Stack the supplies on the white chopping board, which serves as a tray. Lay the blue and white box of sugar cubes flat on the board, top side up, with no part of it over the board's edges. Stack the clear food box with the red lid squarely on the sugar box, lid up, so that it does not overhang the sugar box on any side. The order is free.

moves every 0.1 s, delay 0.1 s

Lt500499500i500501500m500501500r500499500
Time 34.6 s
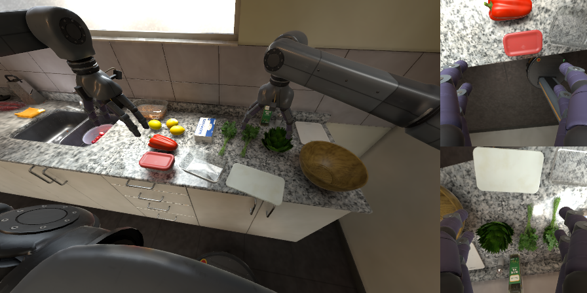C547 R547595362500600500405500532151t522413676i522587676m478587676r478413676e616544280 L413583353500600500595500468151t522588676i522412676m478412676r478588676e367518257

R505500497 L502506502t500495500i500505500m500505500r500495500
R512500493 L505515505500499500500i500505500m500505500r500495500
R521500489 L508526509t500498500i500501500m500501500r500499500
R529500486 L512536513500498500500t500492502i500512503m500512503r500488503
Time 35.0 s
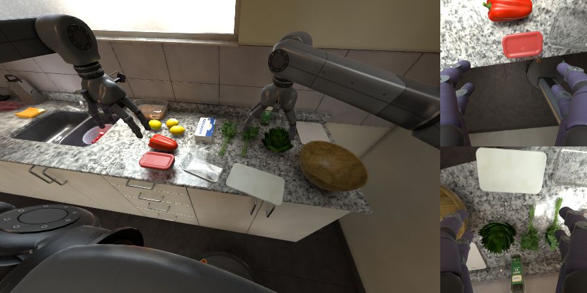C547 R551595360500600500405500532151t522413676i522587676m478587676r478413676e618545278 L414587354500600500595500469146t522583676i522417676m478417676r478583676e367519259

R535500483 L515541517t500499500i500501500m500501500r500499500
R538500481e524500471 L518542521501498500500t500495501i500511502m500511502r500489502
R536500481 L520536522501498500500t500503499i500497499m500497499r500503499
R531500484 L520527522501498500500i500496498m500496498r500504498
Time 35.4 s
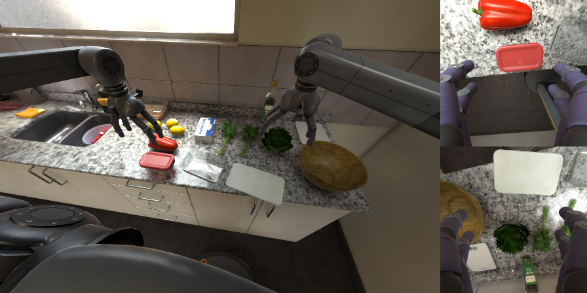C547 R566595353500600501405500532151t522413676i522587676m478587676r478413676e628545267 L421605362500600499596500471134t522578677i522425678m478425678r478575678e366526270

R528499486 L520521523i500494498m500494498
R524500488 L518516521501499500500
R519500490 L515511518500499500500
R517500491 L513507516500499500500i500499500m500499500r500501500
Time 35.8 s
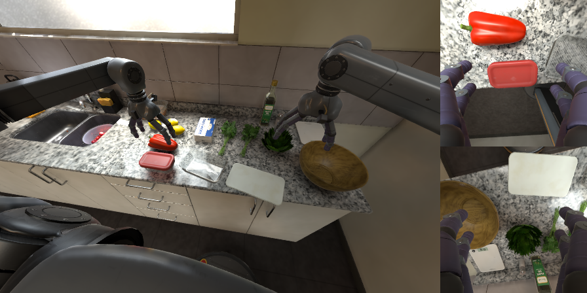C547 R576595347500600500405500532151t522413676i522587676m478587676r478413676e635547257 L428613371500600500596500473143t522582676i522419676m478419676r478581676e366545285

R516500491 L513507515e512548520
R517500491 L514507516501499501500e514536519
R522500489 L519507521501498501500e521536525
R527500486 L525507527
